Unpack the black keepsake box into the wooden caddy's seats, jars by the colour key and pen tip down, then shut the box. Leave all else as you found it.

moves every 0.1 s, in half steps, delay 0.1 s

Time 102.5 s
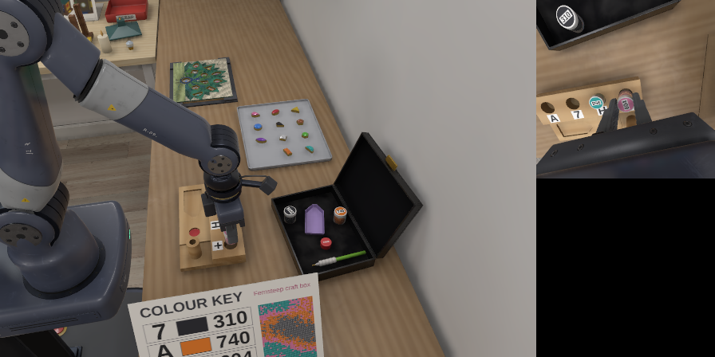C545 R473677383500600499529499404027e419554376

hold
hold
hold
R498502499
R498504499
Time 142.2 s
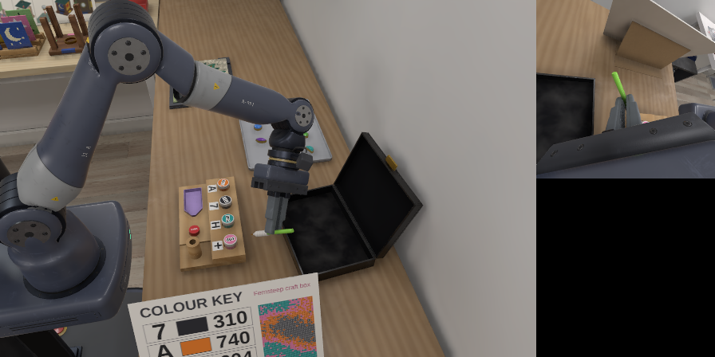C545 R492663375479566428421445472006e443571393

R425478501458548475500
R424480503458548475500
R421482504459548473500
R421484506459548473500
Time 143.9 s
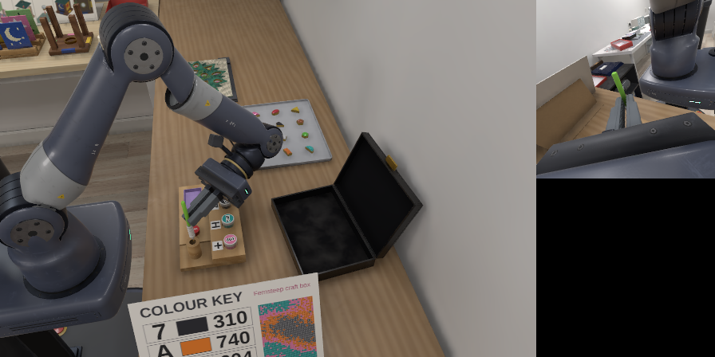C545 R454660379436529428425500566006e446575399

R496516499502500501500
R498514499
R499508497
R501504498
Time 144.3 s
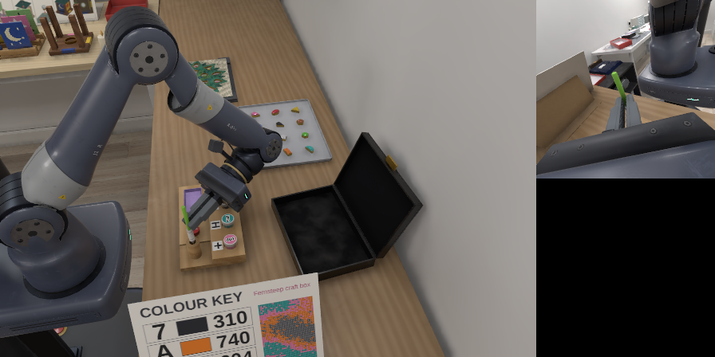C545 R454663379436529429425499566006e447577400

hold
R498500499
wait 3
R499502497
hold
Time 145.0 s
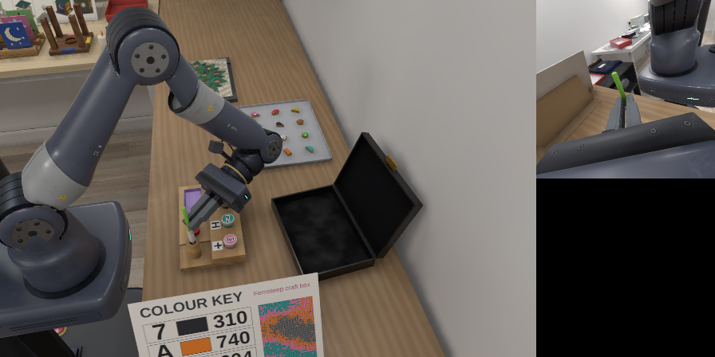C545 R454663379436529429425499566006e447577400

R497508497
R496512499
R498508499
hold
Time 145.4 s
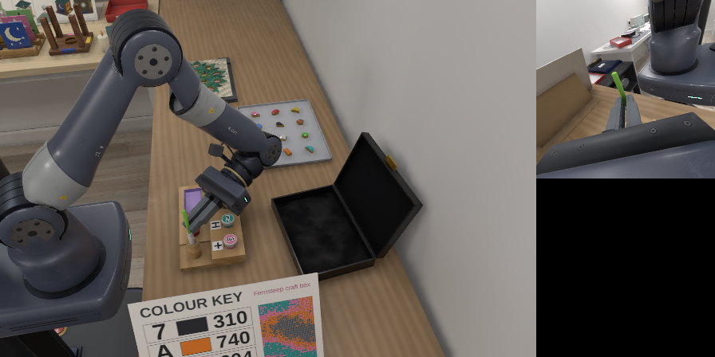C545 R453665379436529429425499566006e448578400

hold
R499510497
R499520497
R498524499
R498522499
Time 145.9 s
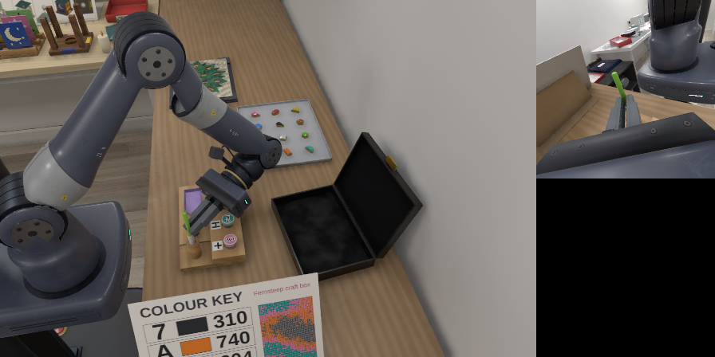C545 R453668379436529429425499566006e450580401

R501514498
R501506498
R498502499
hold
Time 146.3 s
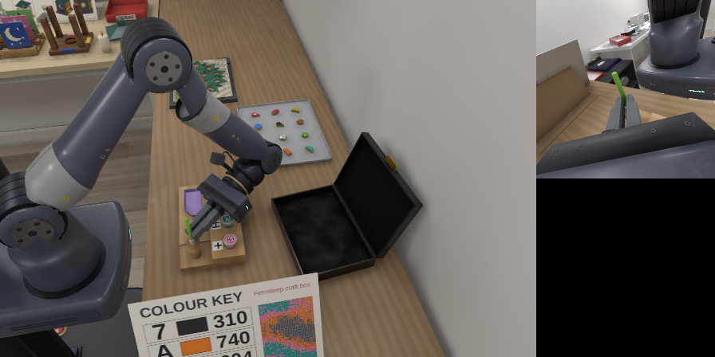C545 R454671379436529429425499566006e451582402

hold
hold
R499500497500500500517
hold
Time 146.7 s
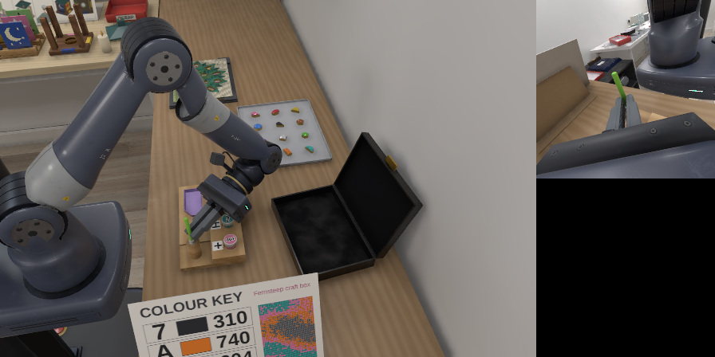C545 R453671379436529429425499566013e451582402

hold
hold
hold
hold
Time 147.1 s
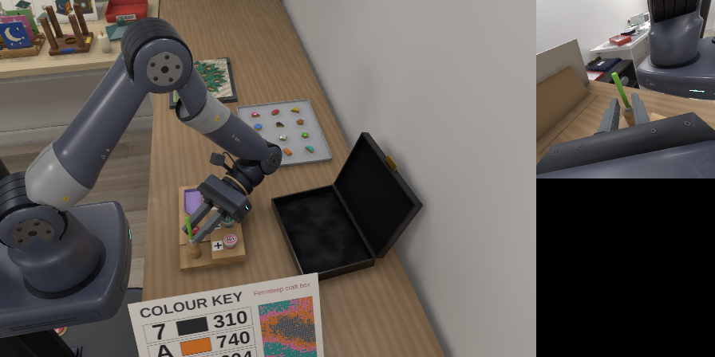C545 R453671379436529429425499566023e451582402

R507490509
R518482520502498501500
R533478521506488502500
R545478517510474506500
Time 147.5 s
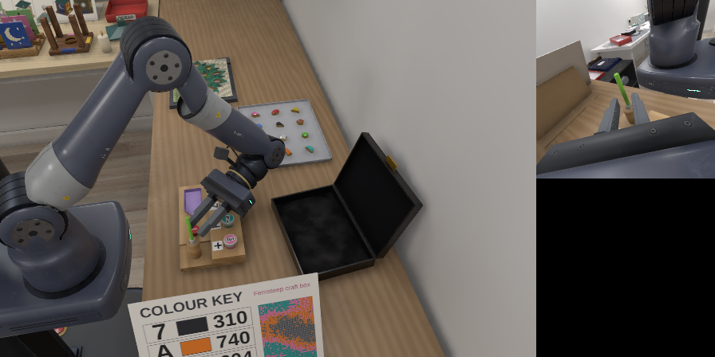C545 R458668382439530427423497563023e450581403

R564474512517458511500
R583474508524446516524
R588474504526442516500
R590472505526440516500
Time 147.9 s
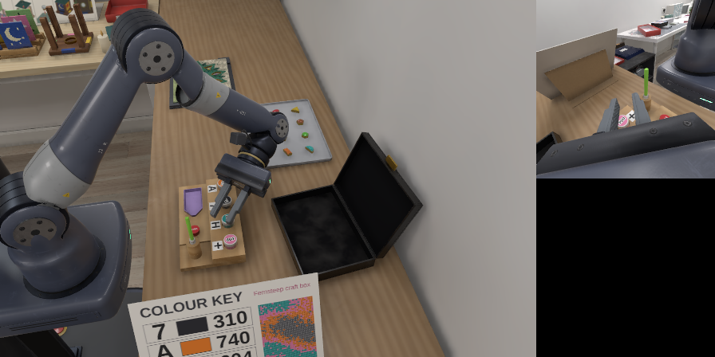C545 R475663384465538415407480530034e446578405

R591472507525440514500
R593474510527440514500
R590474511526440516500
R590472511526438516500
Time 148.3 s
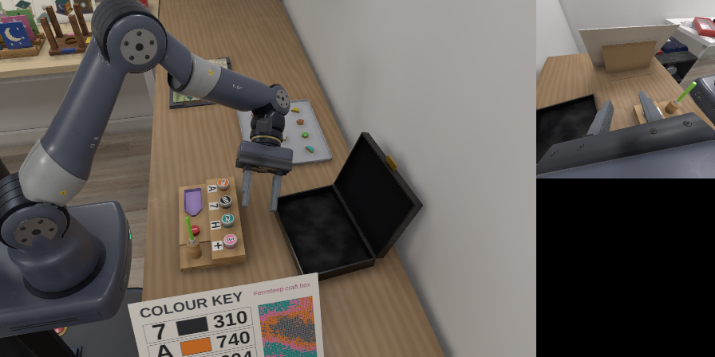C545 R495657387498553415407468483047e440572403

R589472515527440514500
R590472517527440514500
R589472519527438514500
R586472520527438514500
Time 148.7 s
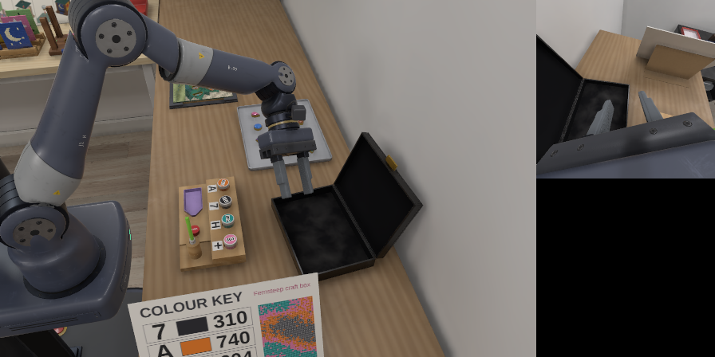C545 R514652390525569432430465438047e436567396

R584472521527440514500
R584470521528440517500
R583470523528440515500
R582470525528440515500
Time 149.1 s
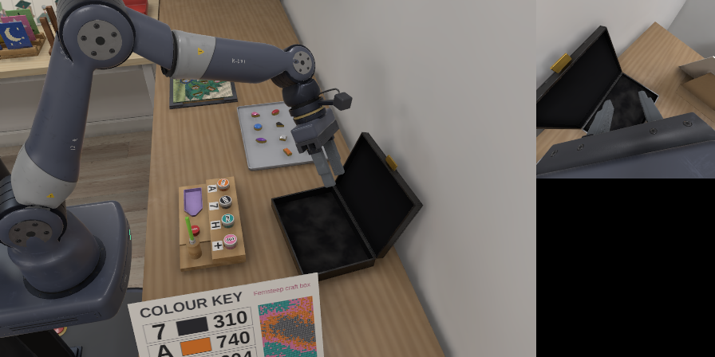C545 R532646396539584463468474409047e436565390

R577470527527440514500
R577470527527440514500
R572474525525446514500
R560480521521454512500
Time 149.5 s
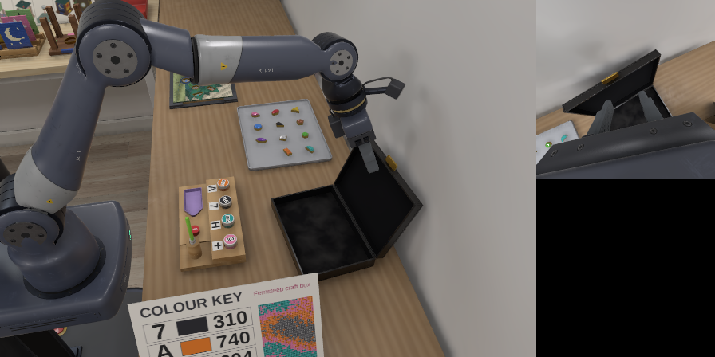C545 R549640402537593496512491401047e446571385

R541494516516466508500
R524506509509480504500
R509508504
R502504501
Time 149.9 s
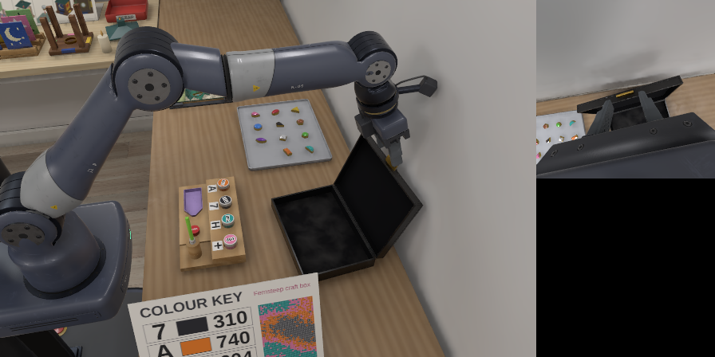C545 R556640404533594509529500404047e453578383

hold
hold
hold
R503506499502500501500
R506516500
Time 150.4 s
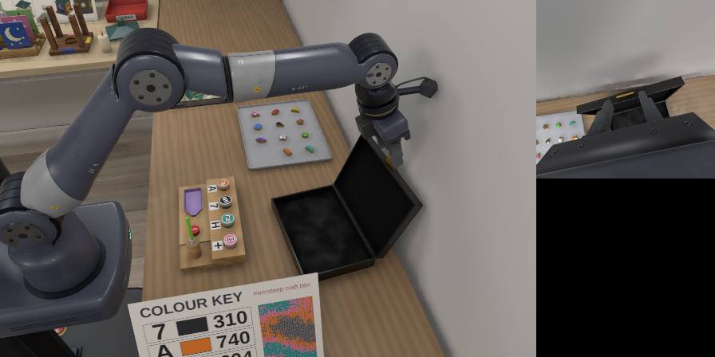C545 R556640404533594509529500404047e454578383

R506520500
R504516501
R504514501
R504512501
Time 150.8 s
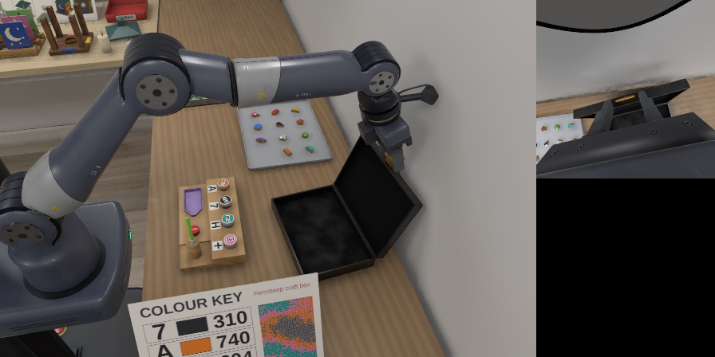C545 R557645405532594510529500404047e456581384

R502506501
R498502499
hold
R498498499500500500486
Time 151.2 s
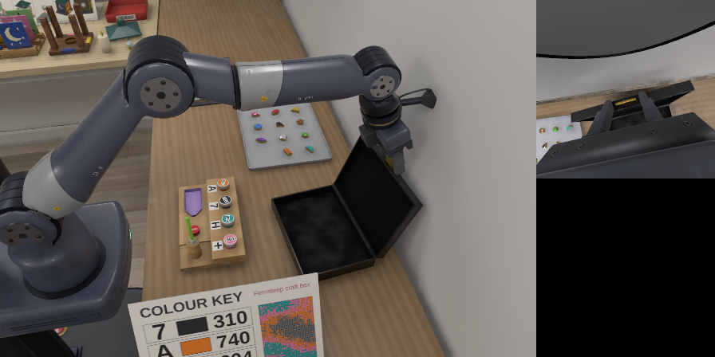C545 R558646405532594510529500404047e456581384

hold
hold
hold
hold
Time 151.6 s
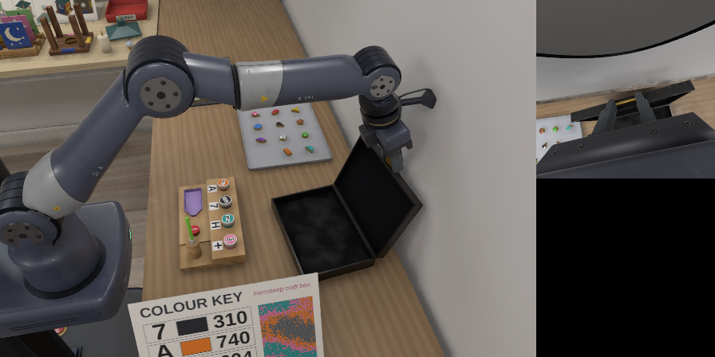C545 R558646405532594510529500404036e456581384

R499498497501500498497
hold
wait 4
R497498497
hold
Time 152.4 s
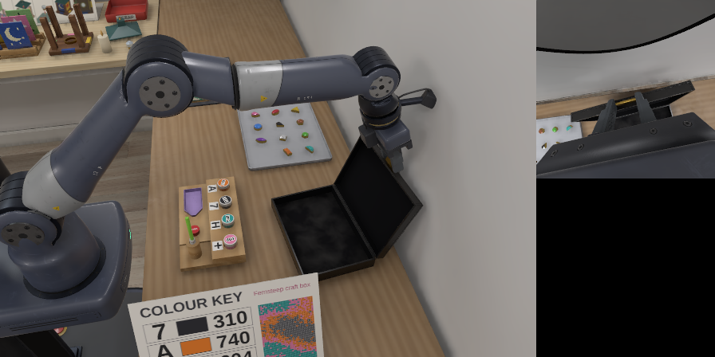C545 R558646405533594510529500404036e456581384

hold
hold
R486492492
R468486488
R449482483
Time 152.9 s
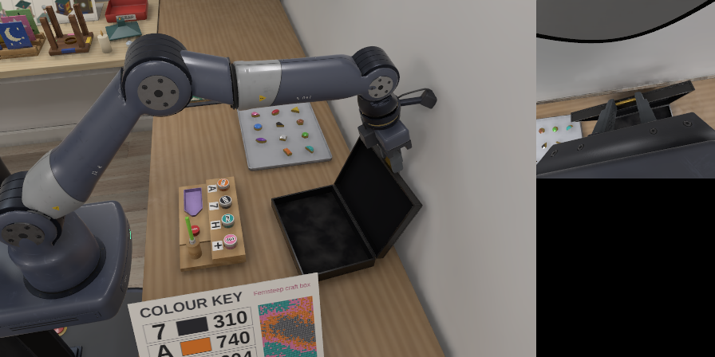C545 R556645404533594510529500404036e453577383

R433482479
R426488476
R426494476
R426502476
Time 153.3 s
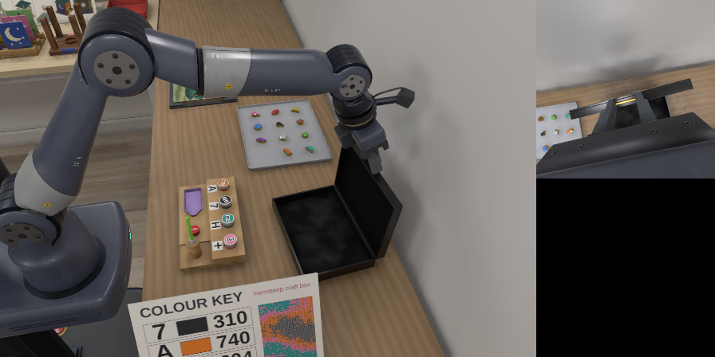C545 R542643400534594510529500404036e440566380

R428508477
R428516477
R429522477
R433528479
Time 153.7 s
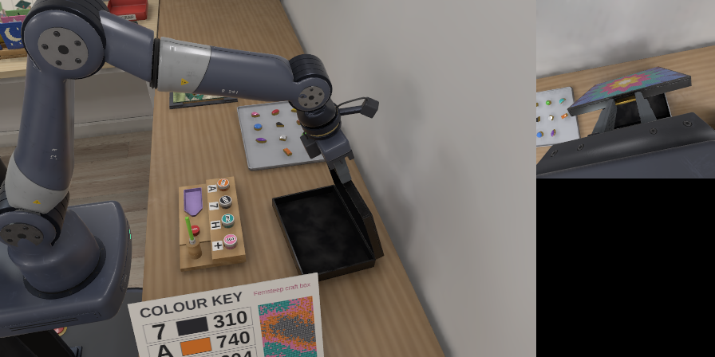C545 R527646395534594510529500404036e428558377

R435534479
R439542481
R443550480
R451556483
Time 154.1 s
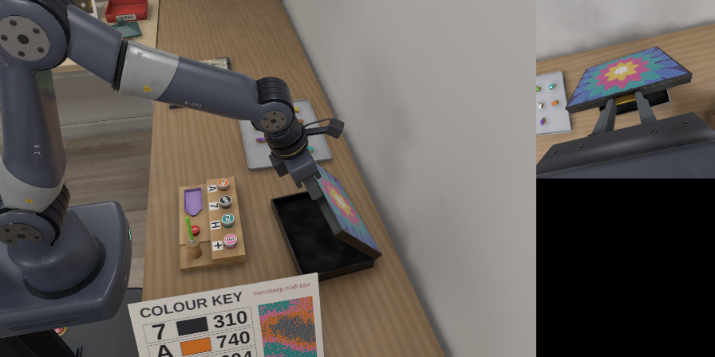C545 R513654391534594510529500404036e421555376

R456560485
R464564488
R468566488
R476564491
